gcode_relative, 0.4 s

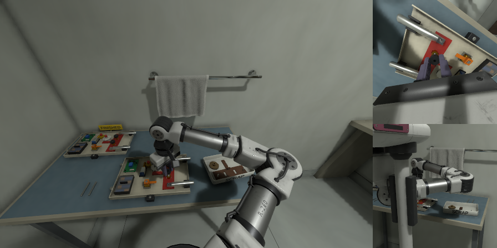R 593 55 55, 0 0 -100, -67 74 0, 22. Base. Camera 258 -5 520, 83 -5 -56, -6 -100 0

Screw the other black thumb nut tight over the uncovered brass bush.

G91 G1 X-1.0 Y-0.1 Z-5.2 A0.0 B0.0 C0.0 S11.9
